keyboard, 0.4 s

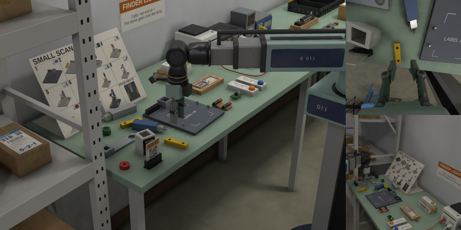R 7 824 1468, 0 100 0, 48 0 88, 36. Base. Camera 926, -1 49 87, 100 1 0

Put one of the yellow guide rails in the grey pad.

> a5 f38 s16
